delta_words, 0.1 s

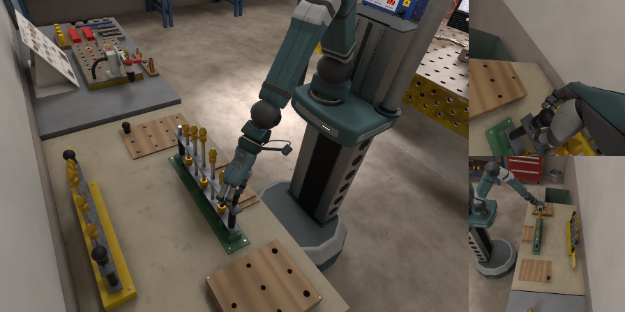R 33 640 514, -6 100 -4, -61 -7 -79, 45, tips 15 17 125, 24 77 125, 6 77 125. Base. Camera 837, 4 69 72, 100 -5 0

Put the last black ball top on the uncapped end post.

R right 0 tipaway 0 open 7t501497500i500504500m500503500 B500500500
